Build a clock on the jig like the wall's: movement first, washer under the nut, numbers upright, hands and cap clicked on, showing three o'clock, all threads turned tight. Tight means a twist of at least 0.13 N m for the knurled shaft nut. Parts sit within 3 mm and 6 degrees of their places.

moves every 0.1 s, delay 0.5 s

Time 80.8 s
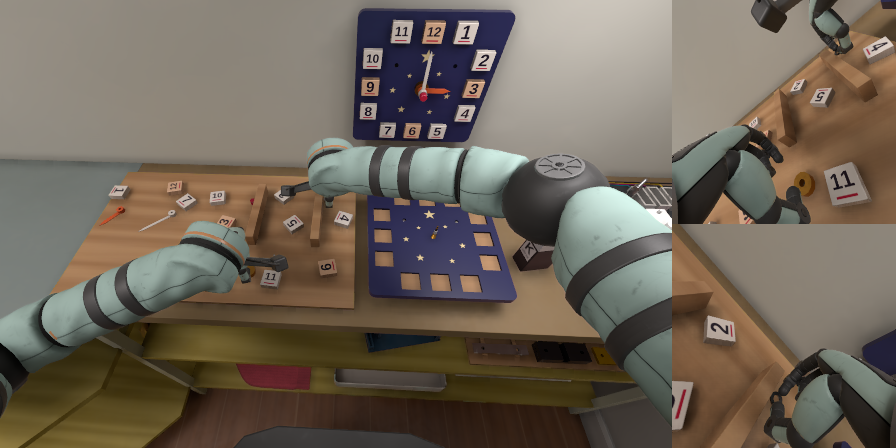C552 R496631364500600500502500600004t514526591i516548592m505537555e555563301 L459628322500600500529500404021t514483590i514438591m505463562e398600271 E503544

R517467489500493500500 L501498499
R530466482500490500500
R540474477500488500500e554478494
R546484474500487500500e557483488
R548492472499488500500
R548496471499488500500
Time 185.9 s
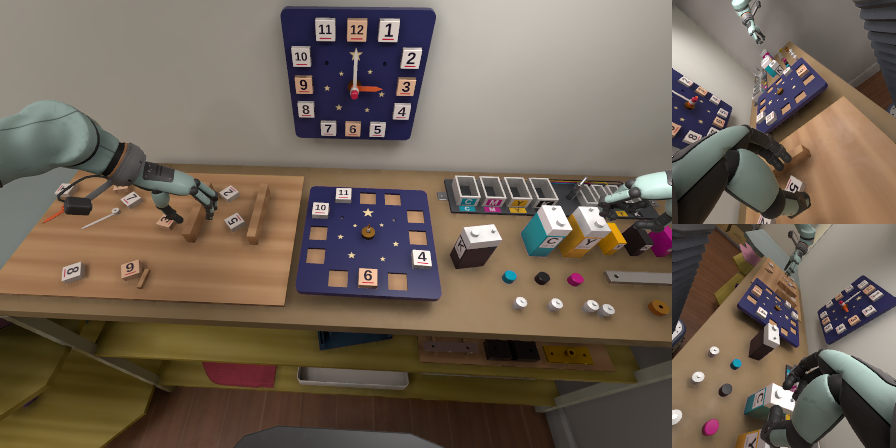C552 R608600322500600500411500545013t514522591i515557591m505537562e632536244 L435610334501600501403501476038t513485605i518435605m503435605e377548272 E503544

L471519488499495500500
L483522493500497501500e500503501
L493521497500498501500e501506506
L499512499
hold
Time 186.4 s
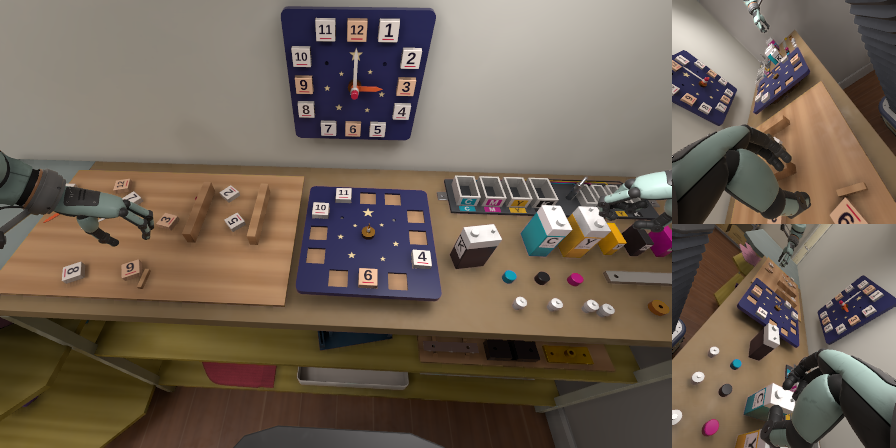C552 R608600322500600500411500545013t514522591i515557591m505537562e632536244 L410614325501600501406501465038t513485605i518435605m503435605e370543255 E503544

hold
hold
hold
hold
L501499500
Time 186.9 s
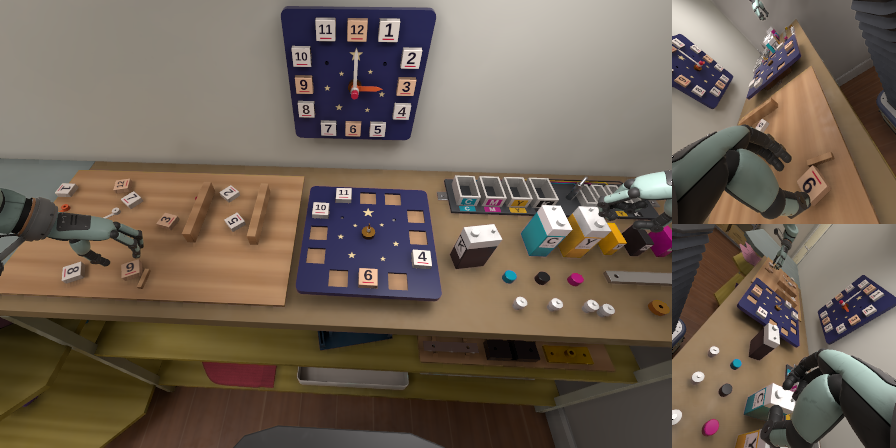C552 R608600322500600500411500545013t514522591i515557591m505537562e632536244 L403624323500600500408500461038t513485605i518435605m503435605e370544254 E503544

hold
hold
hold
L500509499
L499519499
L499519499
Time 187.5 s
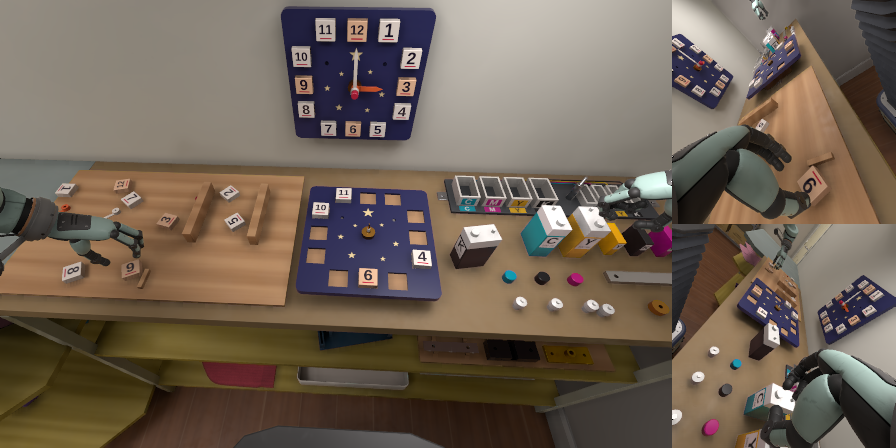C552 R608600322500600500411500545013t514522591i515557591m505537562e632536244 L403624323500600500408500461038t513485605i518435605m503435605e370544254 E503544

L500514499
L500507499
L500501498
hold
hold
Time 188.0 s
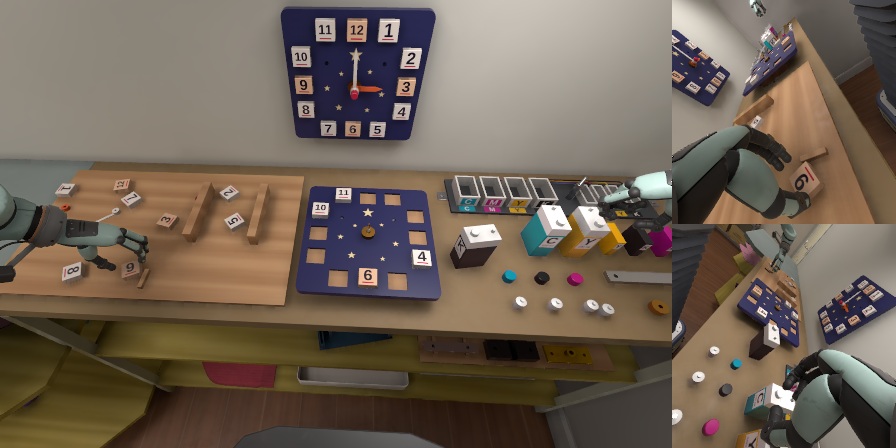C552 R608600322500600500411500545013t514522591i515557591m505537562e632536244 L403629323500600500408500461038t513485605i518435605m503435605e370547255 E503544

Lt500497500i500502500m500503500
Lt500495500i500504500m500505500
hold
Lt499495500i500504500m500505500
Lt499500500i500504500m500502500
Li500504500m500500499
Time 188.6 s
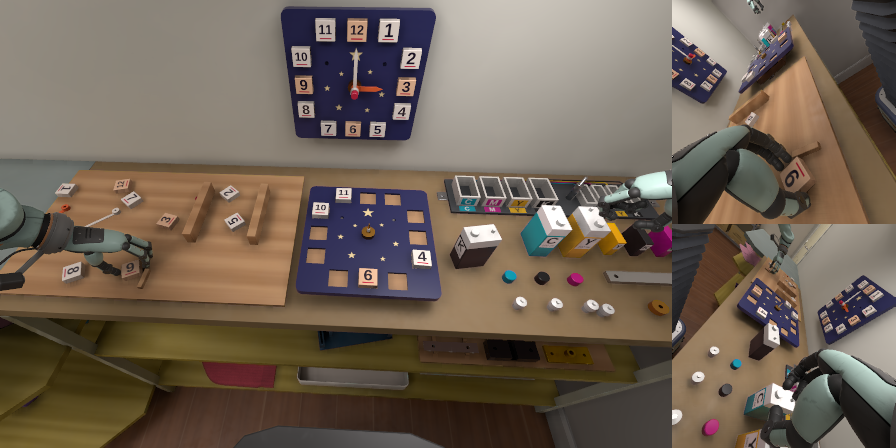C552 R608600322500600500411500545013t514522591i515557591m505537562e632536244 L403632323500600500408500461038t513485605i518435605m503435605e370549256 E503544

Lt500496499i500501500m500501499
Lt501489498i499502499m500503499
Lt502484496i499505498m500505499
Li499507498
L500497500t501487497i500508499m500506499
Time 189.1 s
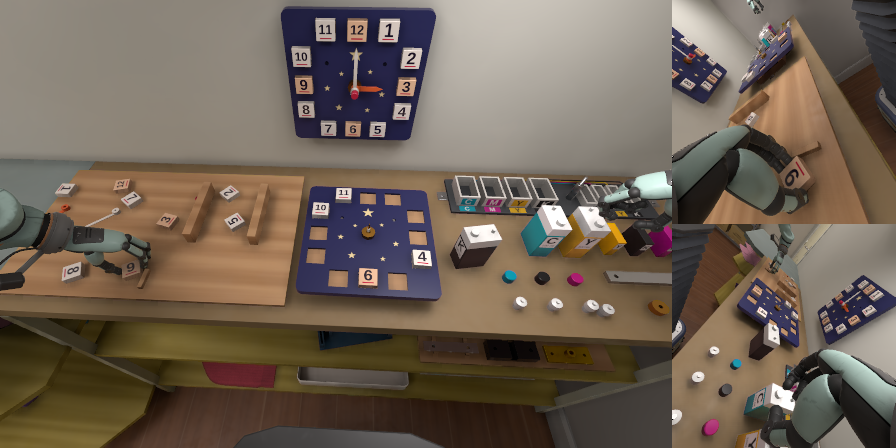C552 R608600322500600500411500545013t514522591i515557591m505537562e632536244 L403632323500600500408500461029t513482605i518440605m503440606e370549256 E503544

L501487500500501500500
L505476500500502500500t500488497
L518471502500504500500
L532471504500506500500
L542477506500507500500
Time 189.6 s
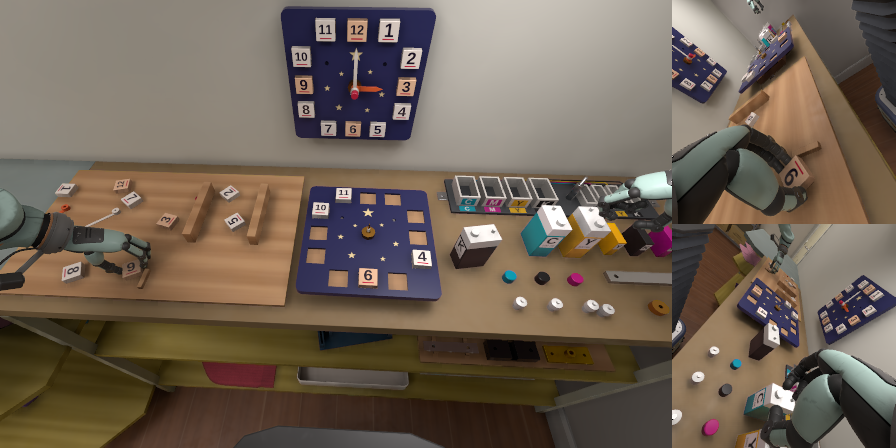C552 R608600322500600500411500545013t514522591i515557591m505537562e632536244 L403632323500600500408500461027t513479604i517440605m503440605e370549256 E503544

L549486507500508500500
L551492508500508499500
L551495508500507499500e514509530
L551497508500507500500e517508532
L552498507501507500500e519510532
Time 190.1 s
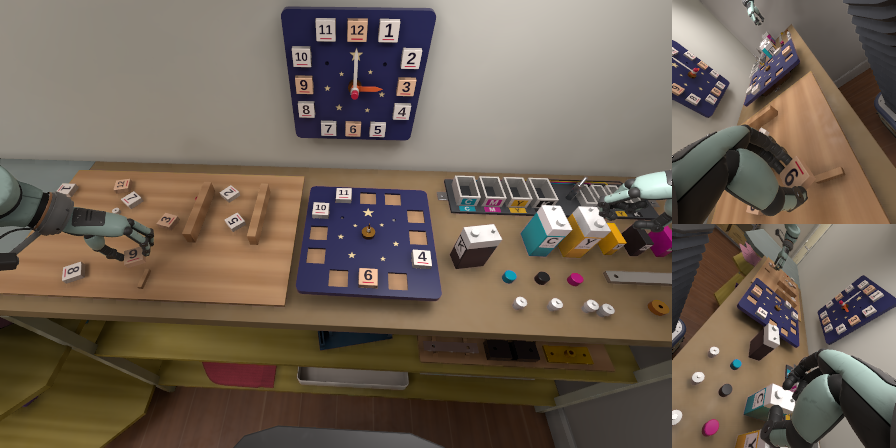C552 R608600322500600500411500545013t514522591i515557591m505537562e632536244 L411621325500600500406500466027t513479604i518440605m503440605e370545257 E503544

L552499507501507499500e523512534
L551498508500507499500
L551498508500508500500
L551498508500508500500
L551498507501507499500
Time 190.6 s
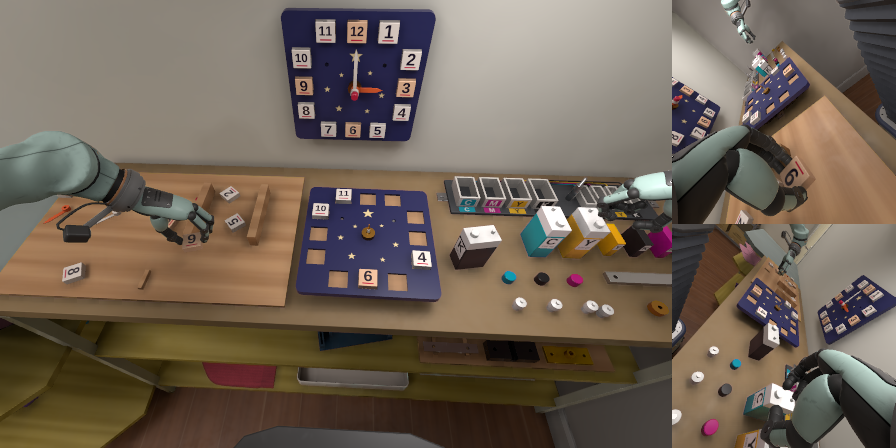C552 R608600322500600501411500545013t514522591i515557591m505537562e632536244 L439618329500600500402499480027t513479604i518440605m503440605e377549271 E503544

L549499507501507499500
L545499507501506499500e537505524
L539499505500505500500
L526504503500504500500
L514509502
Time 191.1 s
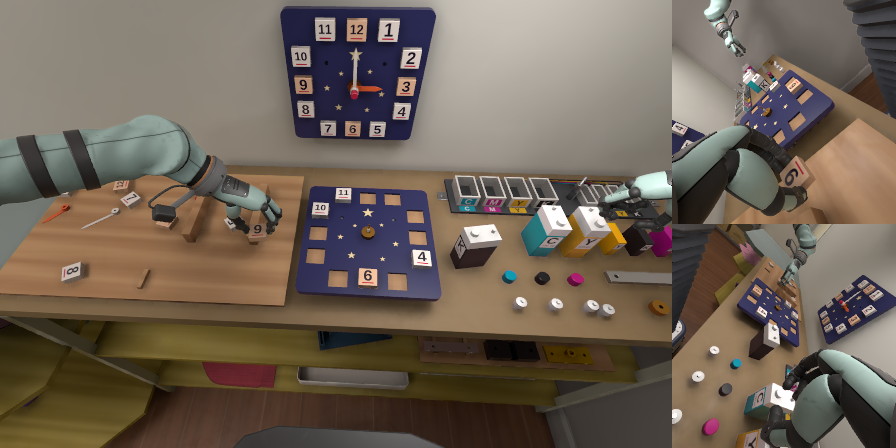C552 R608600322500600500411500545013t514522591i515557591m505537562e631536243 L467617334499600499400499494027t513479604i518440605m503440605e391554288 E503544

L505506500
hold
hold
hold
hold
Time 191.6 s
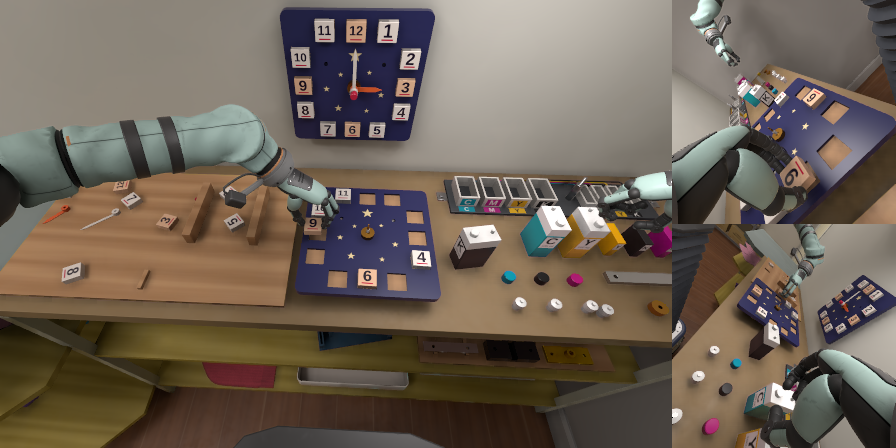C552 R608600322500600500411500545013t514522591i515557591m505537562e631536243 L490618338499600499400500505027t513479604i518440605m503440605e409558300 E503544

Lt499488498i500508498m501506498
hold
L498498499
hold
hold
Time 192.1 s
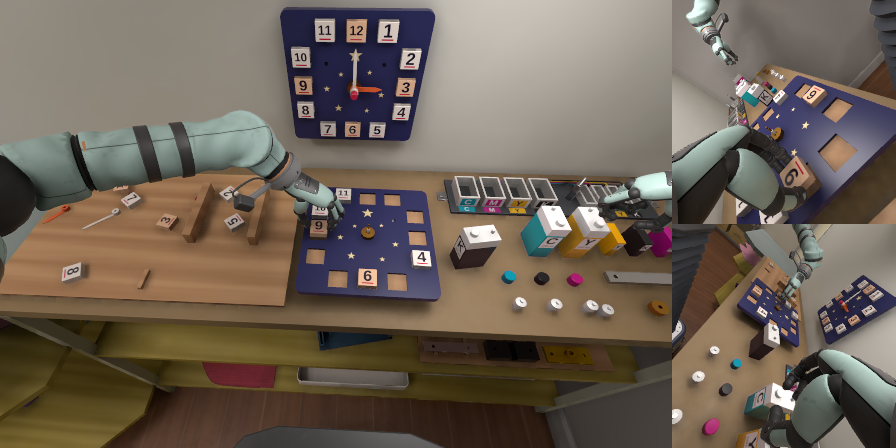C552 R608600322500600500411500545013t514522591i515557591m505537562e631536244 L491620338500600500400500505027t513479604i518440605m503440605e411559301 E503544

Lt501487497m500506498
hold
L499500499501500499500
L499502498502500499500
L498502498502499499500
L498502499
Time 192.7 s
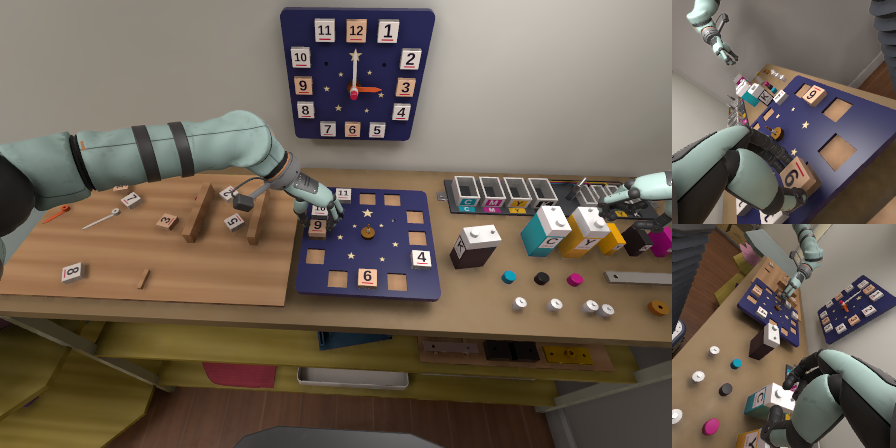C552 R608600322500600500411500545013t514522591i515557591m505537562e631536243 L491620338500600499400500505027t512480605i518441605m504441605e410559300 E503544

L499503499t502487497
L500503499
L499502499
hold
L499498499
